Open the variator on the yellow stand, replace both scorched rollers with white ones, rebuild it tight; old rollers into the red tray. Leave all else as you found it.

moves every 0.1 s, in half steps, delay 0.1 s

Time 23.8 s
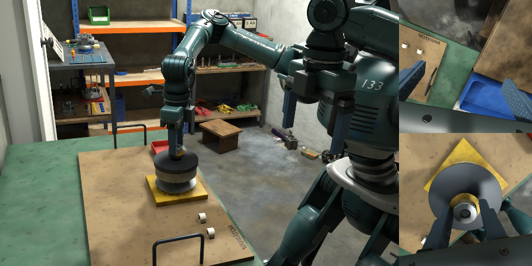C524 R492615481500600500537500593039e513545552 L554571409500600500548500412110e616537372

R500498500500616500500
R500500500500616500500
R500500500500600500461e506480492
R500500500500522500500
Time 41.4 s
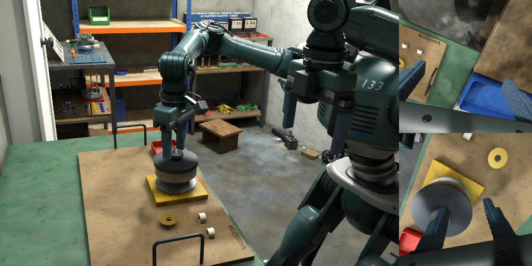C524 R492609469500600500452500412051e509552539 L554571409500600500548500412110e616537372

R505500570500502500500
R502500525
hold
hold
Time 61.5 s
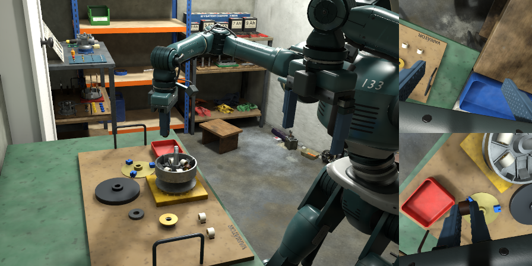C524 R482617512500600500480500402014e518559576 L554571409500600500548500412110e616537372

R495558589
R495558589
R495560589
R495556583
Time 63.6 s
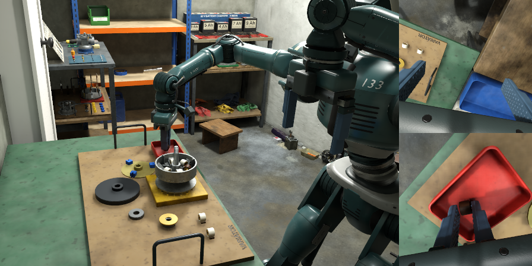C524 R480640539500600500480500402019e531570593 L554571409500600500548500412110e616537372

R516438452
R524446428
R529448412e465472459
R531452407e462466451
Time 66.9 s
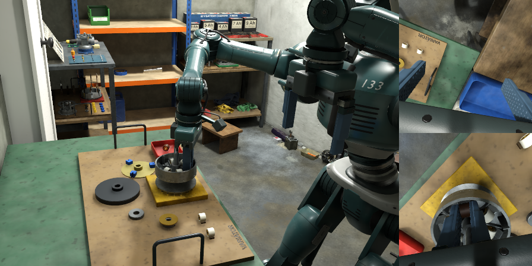C524 R500626479500600500481500402014e509559553 L554571409500600500548500412110e616537372

R500444500
R500444500
R498446504
R490458528
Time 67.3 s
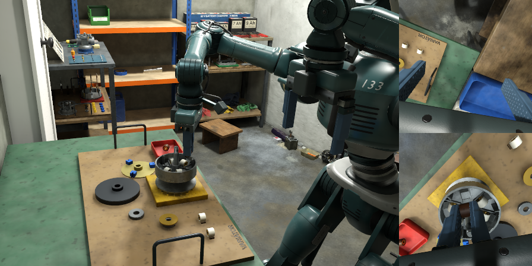C524 R500614479500600500481500402014e511554554 L554571409500600500548500412110e616537372

R483474556
R474492582
R468504595e527516581
R466514601e531520581
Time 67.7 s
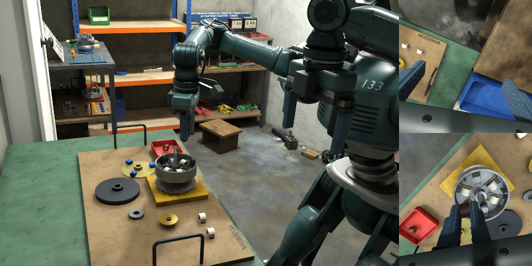C524 R496608489500600500481500402014e513553563 L554571409500600500548500412110e616537372

R469524600e533524575
R471540594
R473556584
R474572576
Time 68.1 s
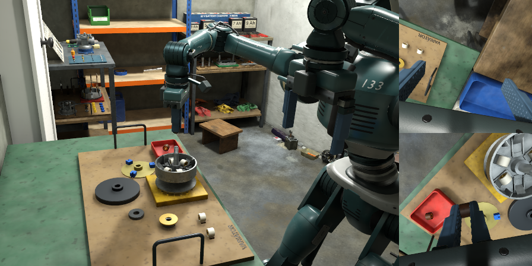C524 R490613510500600500481500402014e520559579 L554571409500600500548500412110e616537372

R476578568
R478582567
R481576561
R488548538
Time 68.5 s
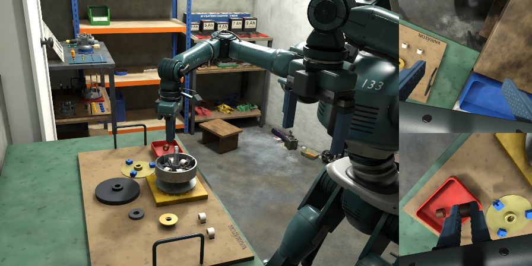C524 R484629525500600500481500402014e526566588 L554571409500600500548500412110e616537372

R496518514
hold
hold
R500524500
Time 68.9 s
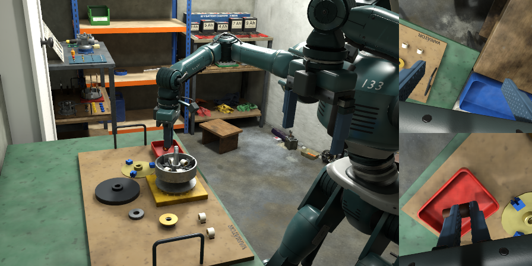C524 R483635530500600500481500402014e527568590 L554571409500600500548500412110e616537372

R500546500
R500542500
R500520500500500500510
R500504500500500500505
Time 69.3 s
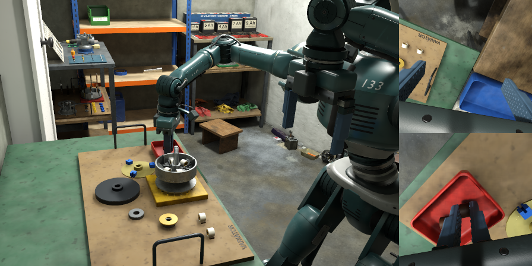C524 R483642530500600500481500402014e527570589 L554571409500600500548500412110e616537372

R500496500
R500468500
R502438496500502500500e504482502
R508428477500514500500
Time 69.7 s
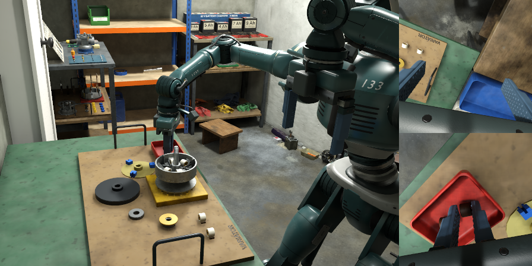C524 R483640530500600500481500402019e527569590 L554571409500600500548500412110e616537372

R512432455500526500500
R521438431500530500500
R525438415500532500503
R528438408501532498500
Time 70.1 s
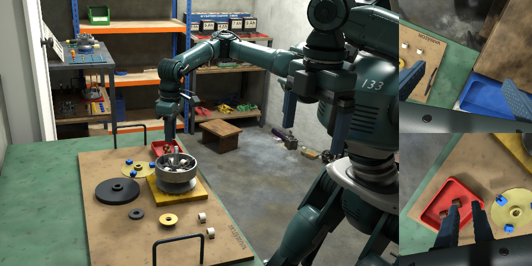C524 R486624519500600500464500407019e522563584 L554571409500600500548500412110e616537372

R529438406498532499503e466460438
R530442404498532499500e469454430
R530448404500532500500
R530462400500532500500
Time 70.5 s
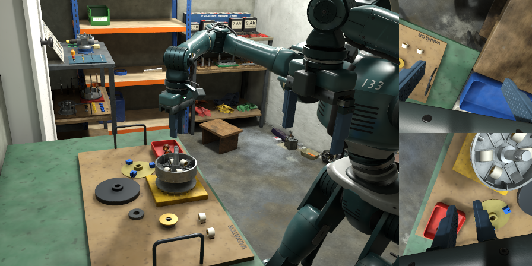C524 R492613502500600500445500416023e517557573 L554571409500600500548500412110e616537372

R532476394500532500503
R533494392500532500500
R533510392500532500500
R530534398498532499500e487494408
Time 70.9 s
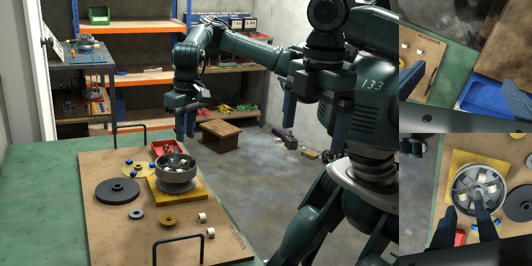C524 R498608480500600501428501431026e512551555 L554571409500600500548500412110e616537372

R527554405497532501500
R524570417499532502500
R522578422499532502504
R522584427498532499500
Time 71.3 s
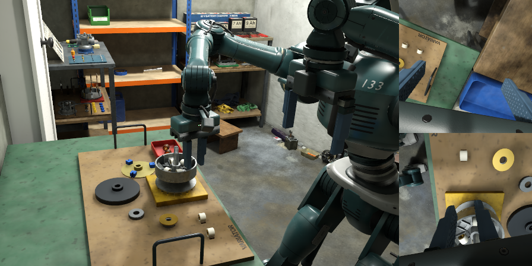C524 R506620458500600501412500452026e509553531 L554571409500600500548500412110e616537372

R519582434498530499500
R511552459499518502500
R504518484499506502500
hold
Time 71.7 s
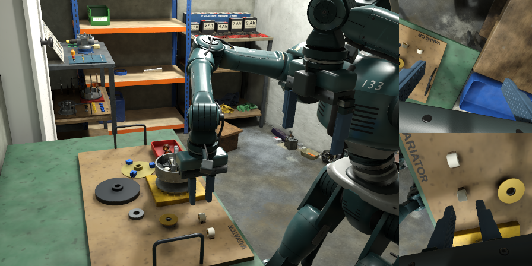C524 R509633447501600501406501467030e509559521 L554571409500600500548500412110e616537372

R499500502
hold
hold
R504522500
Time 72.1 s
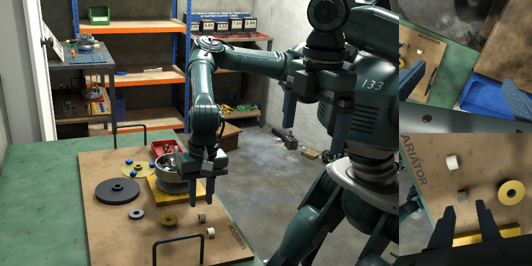C524 R509633447500600500405500468030e509559520 L554571409500600500548500412110e616537372

R510542498
R510546498
R503534499
R500524500
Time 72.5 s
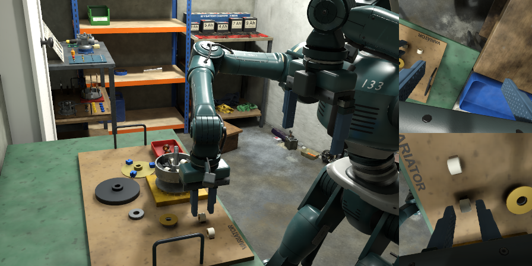C524 R511640447500600500405500467030e509562519 L554571409500600500548500412110e616537372

R500516500
hold
R500502500
R500500500500500500470
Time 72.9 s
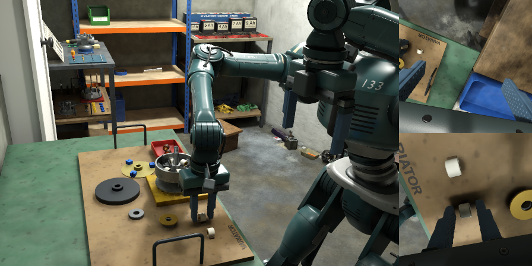C524 R511643447500600500405500468030e509564519 L554571409500600500548500412110e616537372

hold
hold
hold
hold
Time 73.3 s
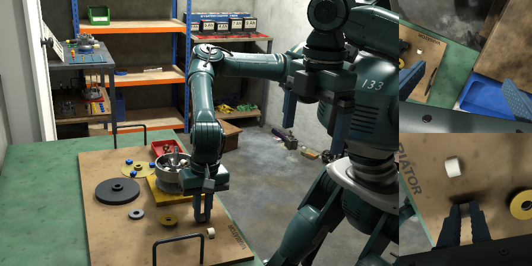C524 R510643447500600500405500468014e509564519 L554571409500600500548500412110e616537372

hold
R500496500
R500478500
R500458500500498500500e502474505
R500448500500486500500e503468508
R499450502500472500500
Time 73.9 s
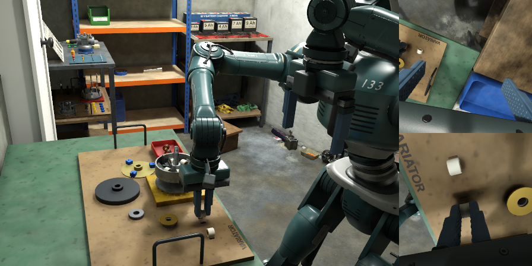C524 R511639447500600500406500467014e509562519 L554571409500600500548500412110e616537372

R498450510500466500500
R493448521500464500500
R490444535500464500500
R486442544500466500500
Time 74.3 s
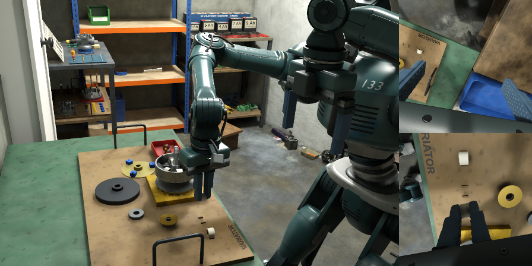C524 R510627450500600500417500444014e509555526 L554571409500600500548500412110e616537372

R484442552501466498500
R483442556501464498500
R481444559502464501500
R481446561502464501500
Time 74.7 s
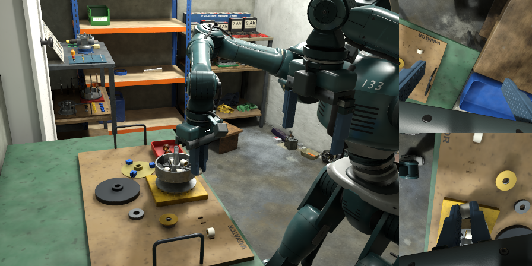C524 R507616459500600499432500427014e509552535 L554571409500600500548500412110e616537372

R480454563500464500500
R480470563501464498500e509492560
R482496558501464498500
R486526548502466501500
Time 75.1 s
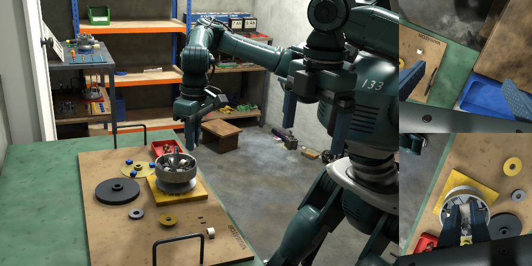C524 R502606472500600499453500412014e511550548 L554571409500600500548500412110e616537372

R489556530502466501500
R495570513500466500500
R499550502500478500500
R500520500
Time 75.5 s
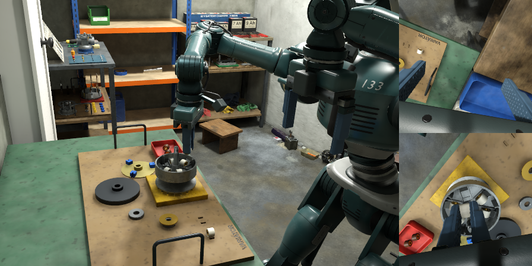C524 R500616479500600500477500403014e510555554 L554571409500600500548500412110e616537372

hold
hold
R502520501507500499500
R501540503514500497500
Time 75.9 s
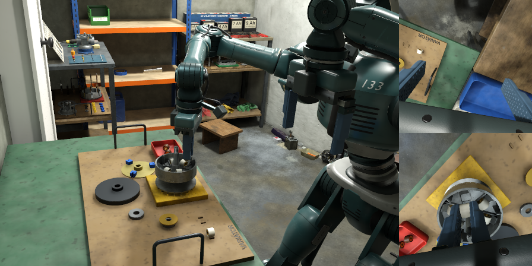C524 R500619479500600500480500402014e510557553 L554571409500600500548500412110e616537372

R502542501
R500530500504502500500
R500514496
R499506493500500500500
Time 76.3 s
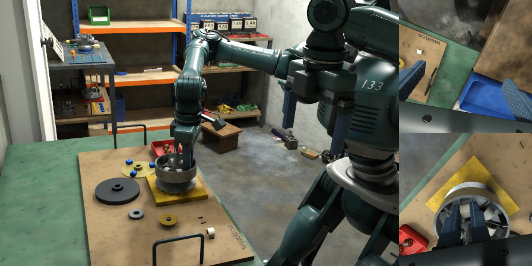C524 R500626479501600507480507402014e509559550 L554571409500600500548500412110e616537372

R499506493496500500500
R499508497491500501500
R500506500488500502500
R500506500490500502500
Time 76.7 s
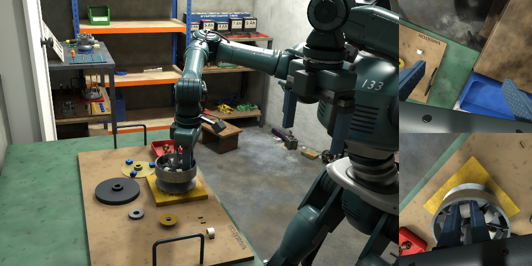C524 R500627479501600505480505402014e509560551 L554571409500600500548500412110e616537372

R500502500
R500502500497500501500
hold
hold
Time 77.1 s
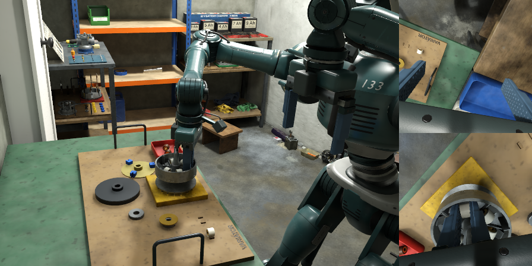C524 R500628479500600500480500402014e509560553 L554571409500600500548500412110e616537372

R500502500500500500510
R500502500500500500505
hold
hold
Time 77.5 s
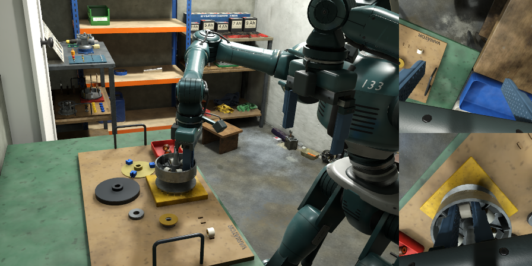C524 R500628479500600500480500402020e509561553 L554571409500600500548500412110e616537372

R500494500
R500474500
R500454500500502500500e506472502
R499446502500514500500e507470505
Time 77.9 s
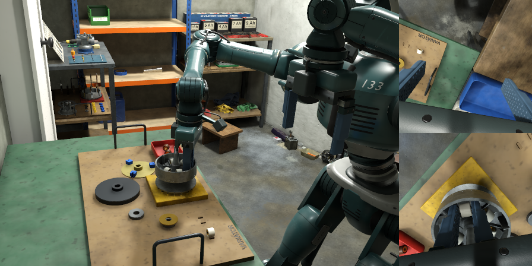C524 R500626479500600500480500402019e509560554 L554571409500600500548500412110e616537372

R500446500501528498500
R498448499501536498500
R500452496500536500500
R506466481500536500500
